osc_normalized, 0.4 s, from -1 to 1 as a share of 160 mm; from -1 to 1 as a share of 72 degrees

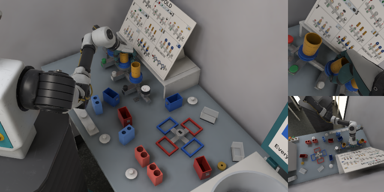R 609 -229 115, -1 0 -100, 70 -71 -1, 52, tips 15 14 124, 21 82 125, 4 81 125, -13 75 121, -28 76 109. Base. Camera -555 -525 1186, 66 11 -74, 17 -99 0

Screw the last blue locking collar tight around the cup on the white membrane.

[0.000, -0.001, -0.002, -0.002, -0.003, -0.455, 0.22, 0.000, 0.000, 0.000, 0.000, 0.000, 0.000, 0.000, 0.000, 0.000, 0.000, 0.000, 0.000, 0.000, 0.000, 0.000, 0.000, 0.000, 0.000]
